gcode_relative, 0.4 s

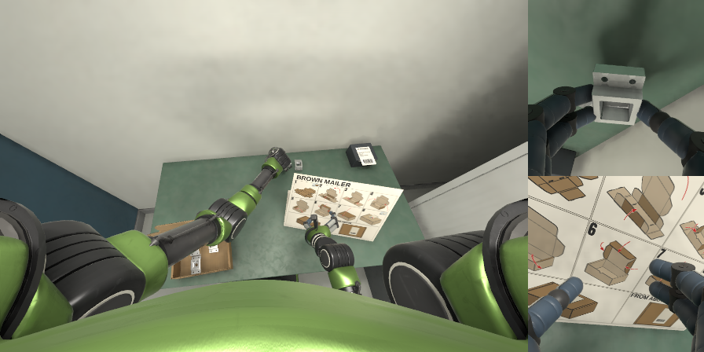R 313 -238 168, 72 -39 -58, -6 -86 51, 62, tips 0 -40 145, 12 39 146, -12 39 147. L 633 -108 69, 21 -37 -90, 83 55 -3, 34, tips 0 26 144, 12 -25 146, -12 -25 147. Base. Head 0 62. Camera 96 -2 937, 47 0 -88, 0 -100 0

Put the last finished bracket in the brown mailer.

T1 G91 G1 X12.8 Y15.9 Z17.0 A11.2 B9.3 C-3.5 S61.8
T2 G91 G1 X-70.2 Y32.4 Z27.9 A-4.2 B6.8 C9.7 S18.8
T2 M100 (thumb) 0.0 -5.0 -3.5
T2 M100 (index) 0.0 3.6 -2.0
T2 M100 (middle) 0.0 4.6 -2.0
